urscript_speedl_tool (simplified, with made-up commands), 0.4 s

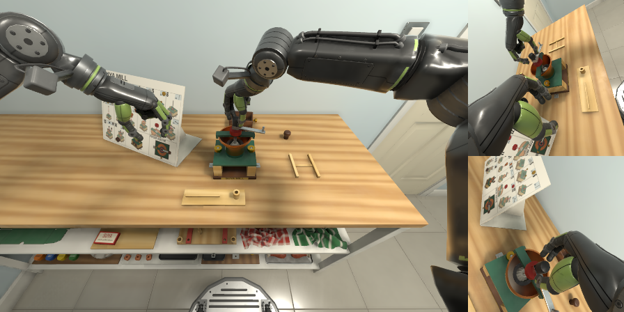R 6 281 431, -1 100 0, -50 -1 87, 35, tips 15 22 125, 24 72 126, 6 71 125, -10 40 66, -21 39 59. L -207 255 325, -1 100 -2, -91 -1 -42, 40, tips 15 -19 124, 24 -74 125, 7 -74 125, -10 -40 66, -21 -39 60. Base. Head 0 46. Camera 498, 0 72 70, 100 0 0

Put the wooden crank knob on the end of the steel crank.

right: speedl(in_tool([-0.015, -0.001, -0.078, 0.01, 0.08, 0.09]), a=5)
right: rq_move(126)
right: set_thumb([0.001, -0.018, 0.000])
right: set_index([0.000, 0.017, 0.000])
right: set_middle([0.000, 0.016, 0.002])
right: set_ring([0.000, 0.000, 0.000])
right: set_little([0.000, 0.000, 0.000])
left: speedl(in_tool([0.000, 0.000, 0.000, 0.00, 0.00, 0.00]), a=5)
left: rq_move(148)
left: set_thumb([0.000, 0.000, 0.000])
left: set_index([0.000, 0.000, 0.000])
left: set_middle([0.000, 0.000, 0.000])
left: set_ring([0.000, 0.000, 0.000])
left: set_little([0.000, 0.000, 0.000])
set_base([0.000, 0.000, 0.000])
set_head([0.00, 0.00])
